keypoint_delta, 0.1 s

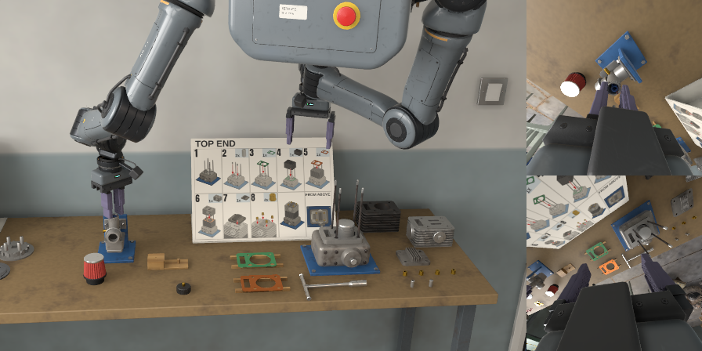R 142 595 1698, 0 100 0, 97 0 -23, 94. L -370 786 1633, 0 100 1, 68 0 73, 24. Base. Camera 927, 1 38 92, 100 -3 0

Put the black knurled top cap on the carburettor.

R500500500 L499499500522500522481500478 B500500500
